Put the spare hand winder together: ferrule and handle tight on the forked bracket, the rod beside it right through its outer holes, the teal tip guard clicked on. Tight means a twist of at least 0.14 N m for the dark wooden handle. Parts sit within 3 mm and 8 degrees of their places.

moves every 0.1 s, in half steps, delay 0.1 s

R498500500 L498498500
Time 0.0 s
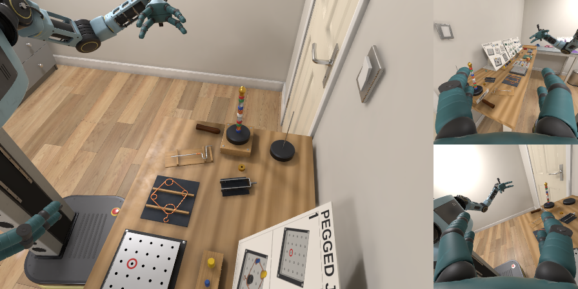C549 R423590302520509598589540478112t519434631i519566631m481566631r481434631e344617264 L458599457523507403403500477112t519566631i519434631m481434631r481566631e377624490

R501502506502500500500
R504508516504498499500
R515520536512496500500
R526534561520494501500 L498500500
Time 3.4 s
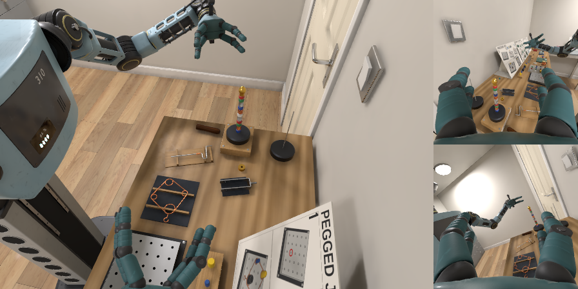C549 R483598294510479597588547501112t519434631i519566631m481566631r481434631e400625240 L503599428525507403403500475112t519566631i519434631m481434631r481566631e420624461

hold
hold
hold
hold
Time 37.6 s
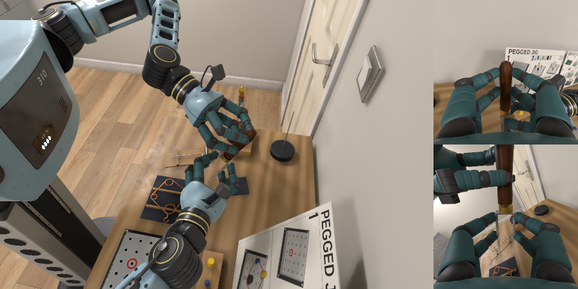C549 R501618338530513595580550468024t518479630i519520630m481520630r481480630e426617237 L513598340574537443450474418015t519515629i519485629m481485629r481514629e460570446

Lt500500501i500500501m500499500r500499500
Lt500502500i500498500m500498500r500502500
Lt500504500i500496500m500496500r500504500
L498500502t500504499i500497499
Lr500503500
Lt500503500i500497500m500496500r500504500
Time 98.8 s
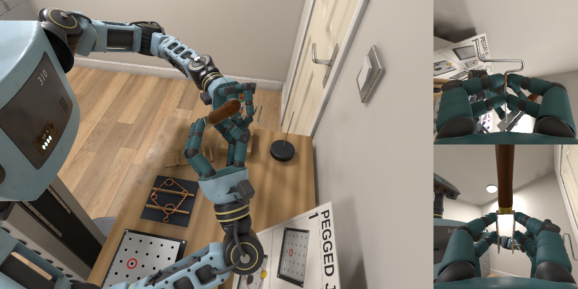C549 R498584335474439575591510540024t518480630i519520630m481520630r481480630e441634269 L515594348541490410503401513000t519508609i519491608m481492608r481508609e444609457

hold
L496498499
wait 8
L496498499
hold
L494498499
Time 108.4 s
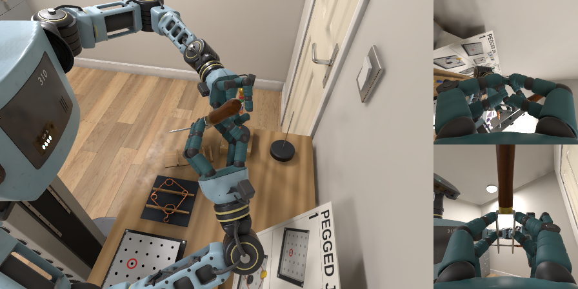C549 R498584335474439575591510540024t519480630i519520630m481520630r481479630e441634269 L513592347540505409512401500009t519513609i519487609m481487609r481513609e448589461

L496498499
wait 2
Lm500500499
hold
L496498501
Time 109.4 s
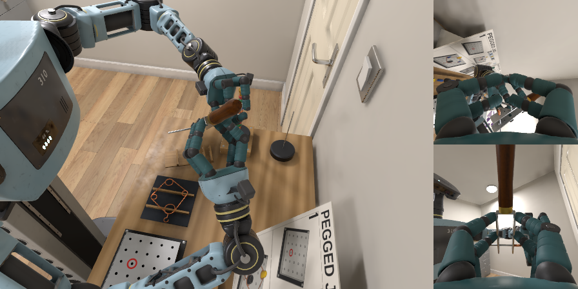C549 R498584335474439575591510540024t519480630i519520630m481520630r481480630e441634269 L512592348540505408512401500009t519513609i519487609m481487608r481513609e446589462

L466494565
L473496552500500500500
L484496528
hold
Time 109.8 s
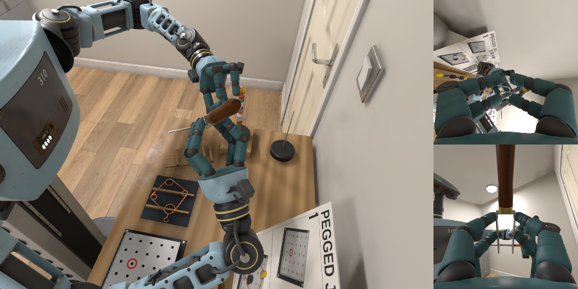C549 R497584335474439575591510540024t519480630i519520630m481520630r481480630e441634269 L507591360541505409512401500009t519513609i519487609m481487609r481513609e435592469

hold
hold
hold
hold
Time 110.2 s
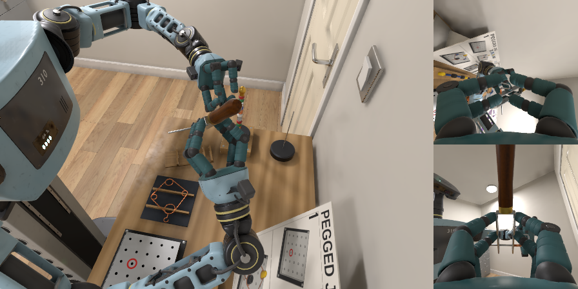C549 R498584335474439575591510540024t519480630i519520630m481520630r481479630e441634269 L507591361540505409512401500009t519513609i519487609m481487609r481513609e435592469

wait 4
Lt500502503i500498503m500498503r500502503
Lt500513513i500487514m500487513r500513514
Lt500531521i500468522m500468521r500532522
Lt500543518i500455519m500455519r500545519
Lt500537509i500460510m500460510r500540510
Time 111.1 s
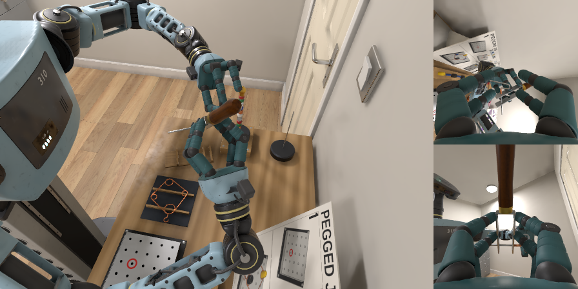C549 R498584335474439575591510540024t519480630i519520630m481520630r481480630e441634269 L507591360540505409512401500050t518534627i519468626m481468626r481532627e435592469

Li500477502m500477502r500523502
Lt500511499i500488499m500488499r500512499
Lr500505499
Lm500497499r500503499
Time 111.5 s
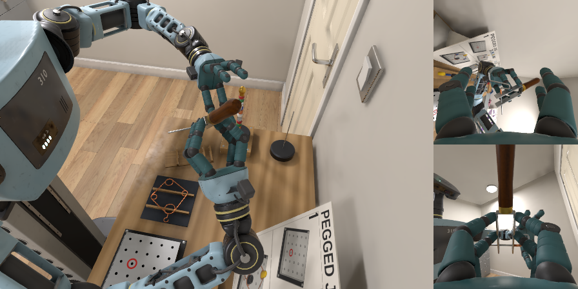C549 R498584335474439575591510540024t519480630i519520630m481520630r481479630e441634269 L507591360540505409512401500112t518565632i519436632m481436632r481564632e435592469

L498502498502500498500t500488499i500511499m500511499r500489499
L499506496503500496500t500488500
L501518494507500493500t500490499i500511499m500511499r500489499
L505530493513502488500t500490500i500511500m500511500r500489500
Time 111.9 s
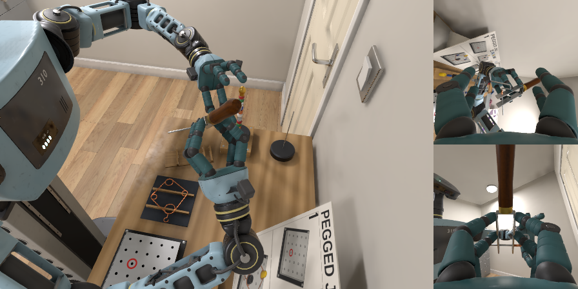C549 R498584335474439575591510540024t519480630i519520630m481520630r481480630e441634269 L507592360540505409511401499095t518555631i519444631m481444631r481556631e435592469

L509546491520502481500t500489500i500512500m500512500r500488500
L513560490527502472500t500488500i500512500m500512500r500488500
L517574488532502468500t500489500i500512500m500511500r500489500
L520584485537504463500t500489500i500512500m500512500r500488500e528502482
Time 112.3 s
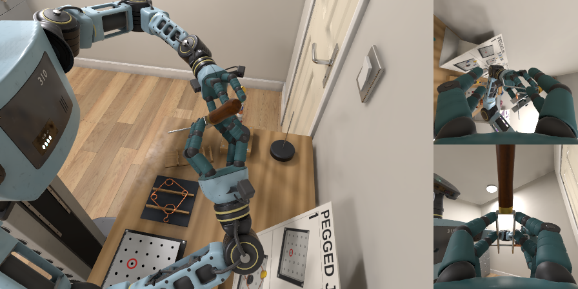C549 R498584335474439575591510540024t519480630i519520630m481520630r481480630e441634269 L509600359540511409499401487069t518542631i519457631m481457631r481543631e437594468

L524590483539504461500t500488500i500512500m500512500r500488500e533502477
L527590478543506458500t500488500i500512500m500512500r500488500e539502473
L531590474545508458500t500488500i500512500m500512500r500488500e546500466
L534586469547510456500t500488500i500512500m500512500r500488500e553494459
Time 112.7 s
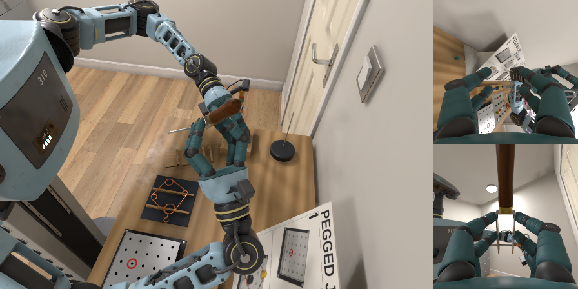C549 R498584335474439575591510540024t519480630i519520630m481520630r481479630e441634269 L514617355541523412472411464038t518526631i519472631m481472631r481528631e444595463

L538584465547512456500t500496499i500506499m500506499r500494499e558488452
L541580460547516456500t500486495i500520493m500521493r500479493
L545576458549516457500t500496499i500505499m500506499r500494499
L548572453549518457500t500487496i500519493m500519493r500481493
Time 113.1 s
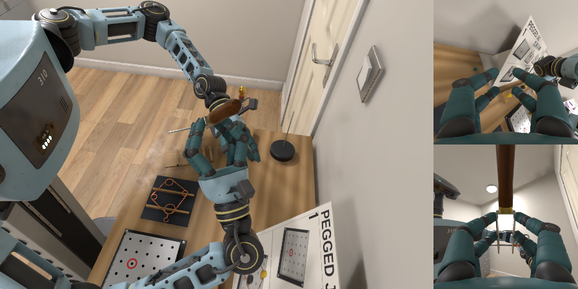C549 R498584335474439575591510540024t519480630i519520630m481520630r481479630e441634269 L520630349542533415450430448013t519515629i519486629m481486629r481514629e451595457

L552566451549520457500t500504502i500495502m500496502r500504502
L553562447549522459500t500505502i500494503m500493503r500507503
L557556442547524461500m500490504r500510504
L561550440547526461500
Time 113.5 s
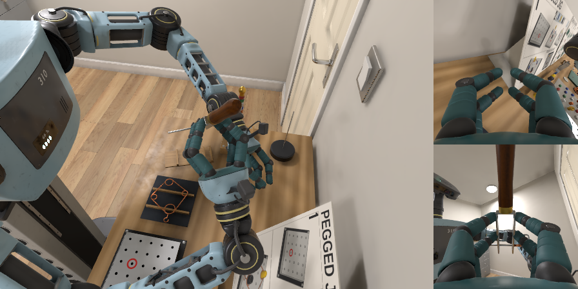C549 R498584335474439575591510540024t519480630i519520630m481520630r481479630e441634269 L530643339541547422427465441016t519517631i519484630m481485630r481515630e462595440

L560548438544526464500
L557548440542524466500
L546550450533518473500
L530552464522510483500
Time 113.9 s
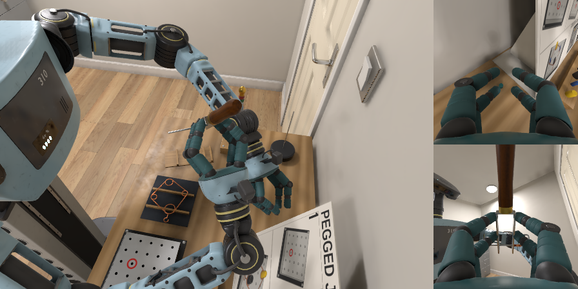C549 R498584335474439575591510540024t519480630i519520630m481520630r481479630e441634269 L539651330540556428415492447019t519517631i519483631m481483631r481517631e467598427

L515548478511504491500
L506540487
L503528494
L499516496
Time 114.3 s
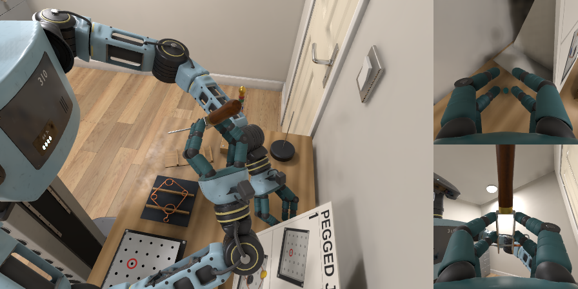C549 R498584335474439575591510540024t519480630i519520630m481520630r481479630e441634269 L542659326540559430413500450019t519518631i519483631m481483631r481517631e467603416

hold
hold
hold
hold
hold
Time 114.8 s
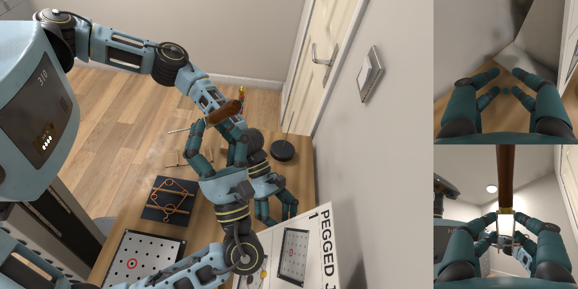C549 R498584335474439575591510540024t519480630i519520630m481520630r481479630e441634269 L542661326541559430414500450019t519518631i519483631m481483631r481517631e467605415

hold
L496498503
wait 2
L498506500
L498516498
L499524496
L499528494
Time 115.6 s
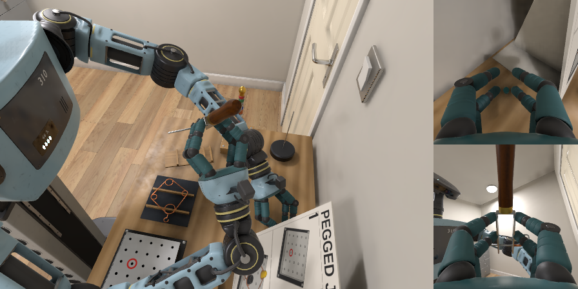C549 R498584335474439575591510540024t519480630i519520630m481520630r481479630e441634269 L542662326541559430414500450019t519518631i519483631m481483631r481517631e466606414

L499528494
L499524496
L498516498
L498506500
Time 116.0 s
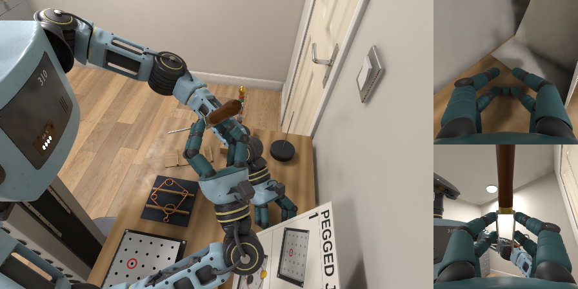C549 R498584335474439575591510540024t519480630i519520630m481520630r481479630e441634269 L543667324541559430414500450019t519518631i519483631m481483631r481517631e465609410

hold
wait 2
Rt499526488i501459475m501459475r501542473 L498498500t500496500i500505500m500505500r500495500
Ri501459475m501459475r501542473 L498498498
Ri501459475m501459475r501542473 Lt500496500i500504500
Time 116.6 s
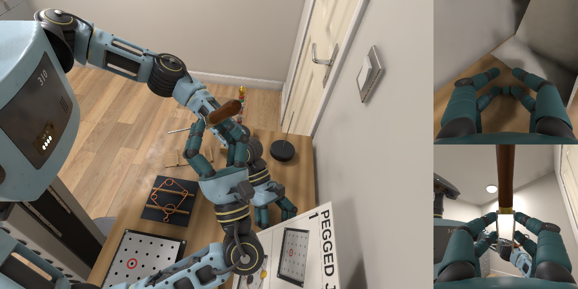C549 R498584335474439575591510540024t519480630i519520630m481520630r481480630e441634269 L543668324541559430414500450017t518517631i519484631m481483631r481517631e465610409

Ri501459475m501459474r501542472 Li500502499m500502499r500498499
hold
hold
Lt500501500
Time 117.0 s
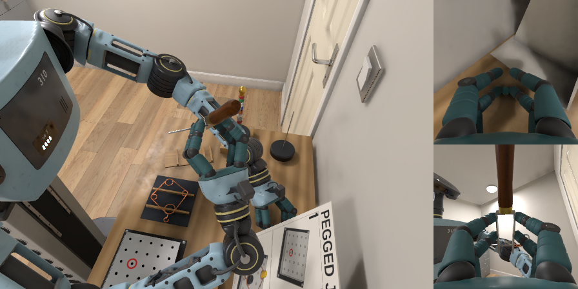C549 R498584335474439575591510540024t518480630i519520630m481520630r481480630e441634269 L543668324541559430414500450009t518513631i519488630m481486631r481514631e465610409

L496496503
L496492503
L496486503
L495474505
L491466507
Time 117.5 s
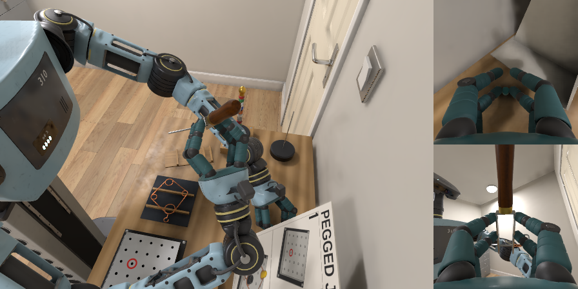C549 R498584335474439575591510540024t518480630i519520630m481520630r481480630e441634269 L543667324541559430414500449010t518514631i519488630m481486630r481514630e465610409

L491464509
L491470509
L493480505
hold
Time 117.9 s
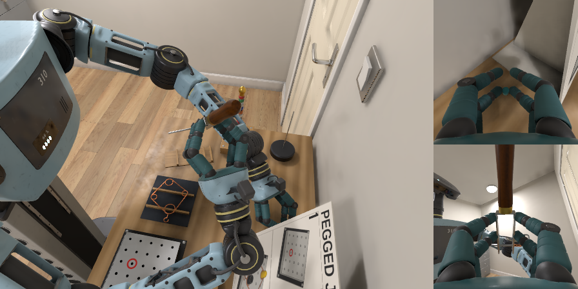C549 R498584335474439575591510540024t518480630i519520630m481520630r481480630e441634269 L542662325541559430414500449010t518514631i519488630m481486630r481514630e466606414

hold
hold
L494488503
L493478507
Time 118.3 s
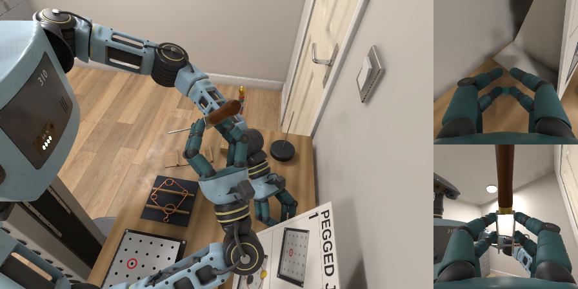C549 R498584335474439575591510540024t518480630i519520630m481520630r481480630e441634269 L542661325541559430414500450010t518514631i519488630m481486630r481514630e467605415

R504502497492508497500 L486464516498500500500
R513504492481516496500 L475456527494500503500
R526508486469528496500 L463458537492500503500
R536512483461536495500 L455462544490500503500e492470574
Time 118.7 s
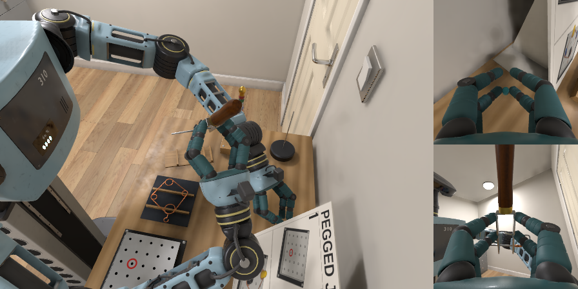C549 R500585334479446581594512532024t518480630i519520630m481520630r481480630e441633265 L539655329541558429414499449010t518514631i519488630m481486630r481514630e467600422

R542514478457542492500 L448470547488500504500
R544514478455544492500 L446470547488502504500
R544516478453546492500 L446472549488502504500
R542516480453546494500 L446472549488502504500
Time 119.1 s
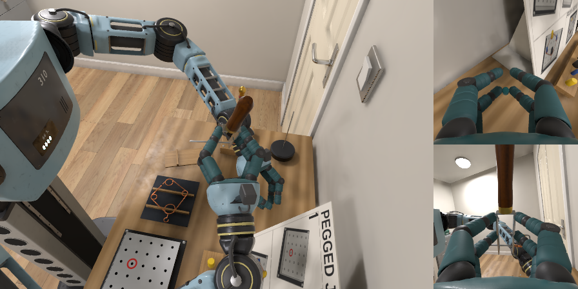C549 R507588331496466594599513509024t518480630i519520630m481520630r481480630e439629257 L533650336540554426414495449010t518514631i519488630m481486630r481514630e465596432

R538520483451546496500 L450472547488500504500
R534522485452544500500 L451472545488500504500
R531526490452544506500 L453474544488500504500
R525530493453546510500 L455472542488502504500
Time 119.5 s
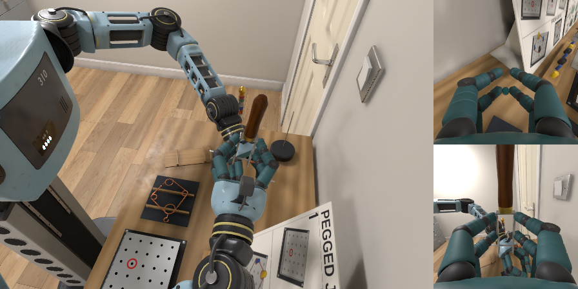C549 R514592328521494598597511480024t518480630i519520630m481520630r481480630e436621246 L525646344539550423414490450010t518514631i519488630m481486630r481514630e460595444

R522532497453546514500 L457472542488502504500
R516534500456546518500 L461472539488502504500
R512538502458546522500 L463474537488502504500
R508540503461546523500 L467474537488502504500
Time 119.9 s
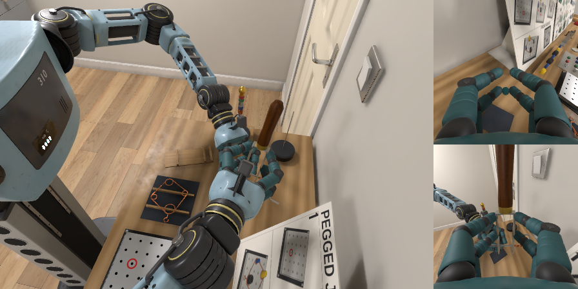C549 R519599328545522587587510452024t518480630i519520630m481520630r481480630e435608236 L518641351538546420414485451010t518514631i519488630m481486630r481514630e454595453

R507544505461546527500 L468474534488502504500
R507546509463546529500 L470474534488500504500
R506548513466548533500 L470474532488500504500
R504550516468548534500 L472474530488502504500
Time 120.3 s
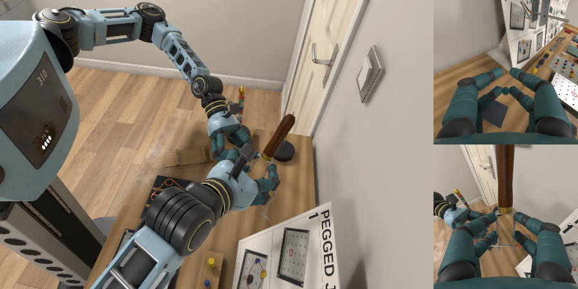C549 R521607328559547566571510430024t518480630i519520630m481520630r481480630e438599235 L514637357537541417415480452010t518514631i519488630m481486630r481514630e446597460

R498554518470548536500 L476474529488502504500
R494558519473548538500 L477474527489502506500
R491560521475546542500 L479474527489502506500
R487564526477546543500 L481474525488502504500
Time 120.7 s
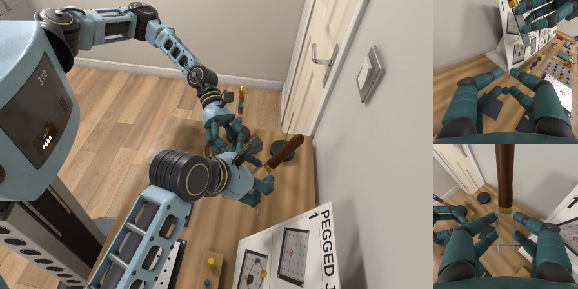C549 R522617331561569540547510412024t518480630i519520630m481520630r481480630e449601244 L510633362535537414415474454010t518514631i519488630m481486630r481514630e440599465

R484568528482546545500 L483474522488502504500
R478572531486546546500 L487474522488500504500
R474576534492546545500 L488474520488502504500
R470580536496544547500 L490474519488502504500
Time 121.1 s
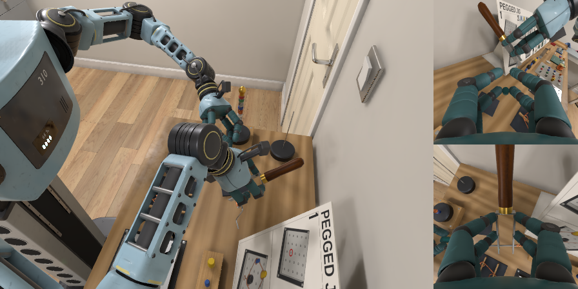C549 R519631335545588517515511402024t518480630i519520630m481520630r481480630e460603260 L507628367533532411415468457010t518514631i519488630m481486630r481514630e434599468

R468582536498544547500 L490474517488502504500
R468584536500544548500 L492474517488502504500
R468584536502544548500 L492474515490502503500
R468584534502544546500 L492476515491502505500
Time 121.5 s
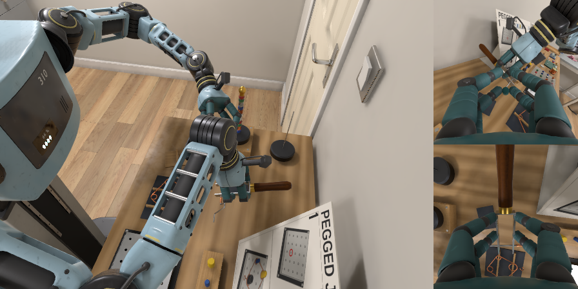C549 R514644341525596508490511401024t518480630i519520630m481520630r481480630e463606269 L506624370532527409416464460010t518514631i519488630m481486630r481514630e431600469

R472578530503538540500 L493482511491502505500
R477572523502532532500 L493490507492502503500
R484556514501520520500 L494500499
R491542505 L493508493498500500500
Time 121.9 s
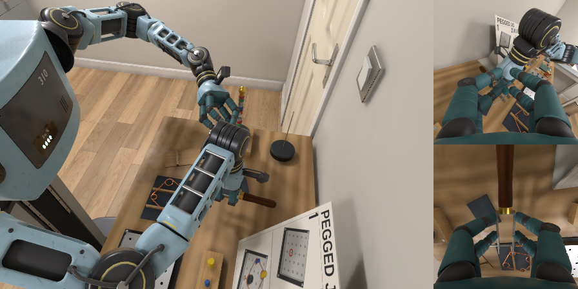C549 R510658346504600507466508406024t518480630i519520630m481520630r481480630e464611279 L505622372530524408416460462010t518514631i519488630m481486630r481514630e429600470

R496524501 L493510491
R498512498 L495506493
hold
hold
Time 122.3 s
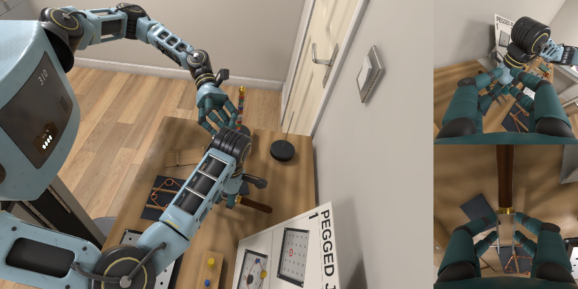C549 R509662347501600506464506407024t518480630i519520630m481520630r481480630e463613281 L505623371530523408416460463010t518514631i519488630m481486630r481514630e429601470

hold
hold
hold
L497498496
R499498496 L499500496
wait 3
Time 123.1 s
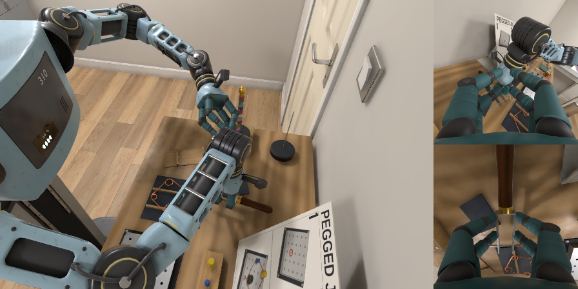C549 R509662347502600506464506407024t518480630i519520630m481520630r481480630e463613281 L505623371530523408416460462010t518514631i519488630m481486630r481514630e429601470

hold
R500506498507500495500 L495504493
R504516497513500492500 L492512489
R511524492525500489500 L492520485
R515524490533500488500 L492524483
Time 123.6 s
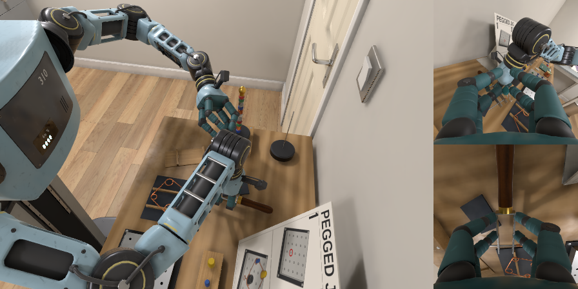C549 R510664347504599511464511407024t518480630i519520630m481520630r481480630e462615278 L505625370530523408416460462010t518514631i519488630m481486630r481514630e429602470

R510516485540500485500 L492524483
R504506485546502482500 L492522483
R496494482550502481500 L492518485
R491486479552500481500 L494516489
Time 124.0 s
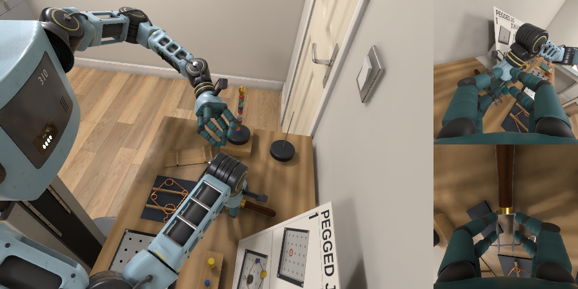C549 R512667345512595530466532412024t518480630i519520630m481520630r481480630e457619270 L504628368530523408416460463010t518514631i519488630m481486630r481514630e430604469

R491480475552500481500 L494516489
R490482473552500479500 L494518489
R492484471552500479500 L494522485
R492486469552500479500 L492528483
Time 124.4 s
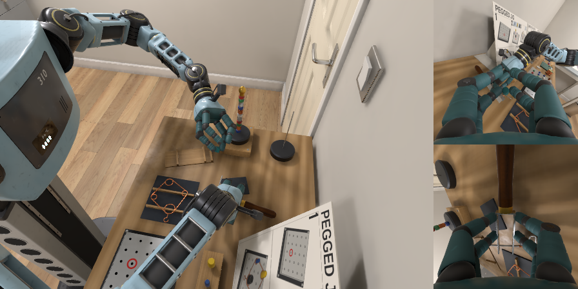C549 R511664343522580555471560425024t518480630i519520630m481520630r481479630e446623257 L503631366530523408416460463010t518514631i519488630m481486630r481514630e430606468

R491488465552500479500 L491534479
R493490465550500481500 L489538477e508518487
R496494472536500485500 L489536479
R498498482 L491530481
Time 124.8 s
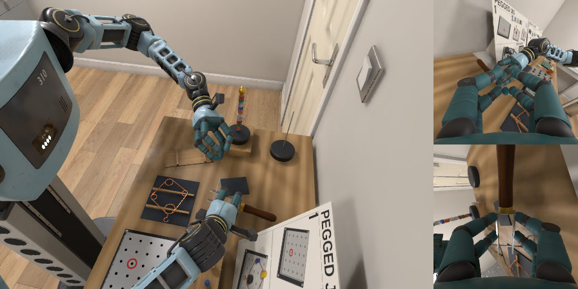C549 R510661338529558576479581446024t518480630i519520630m481520630r481479630e434625248 L502637363530523408416460463010t518514631i519488630m481486630r481514630e431609466

R499500492509500495500 L492524485
L494520489
hold
L497506496
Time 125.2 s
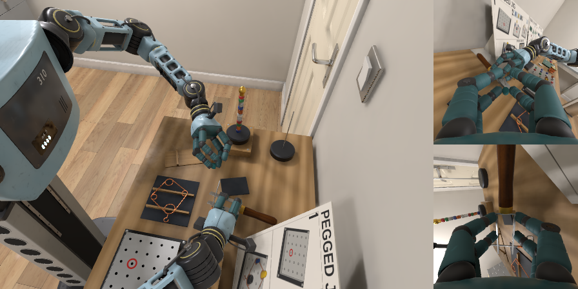C549 R510660336531550581481587454024t518480630i519520630m481520630r481479630e430626247 L501642360530523408416460463010t518514631i519488630m481486630r481514630e432612464

L498502498
hold
hold
hold
